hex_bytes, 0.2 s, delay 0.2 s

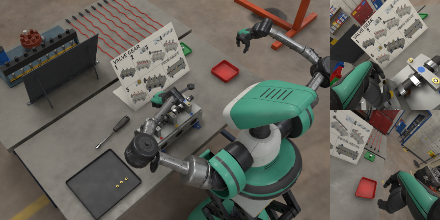R 364 1153 1265, 0 100 0, -43 1 90, 22, tips 15 21 124, 16 72 125, 6 44 74, -10 40 66, -21 39 60. L -28 1250 962, 0 100 -1, 60 -1 -80, 8, tips 17 -31 106, 18 -64 108, 6 -44 73, -10 -41 64, -22 -39 57. Base. Camera 1404, -1 80 61, 100 2 0

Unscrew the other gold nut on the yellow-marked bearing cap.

800800800800800800C4780080080080080080080080080080080080080080080080A7F98037F27F7C14EB680080080080080080080080080080080D7F880C80080F800800800
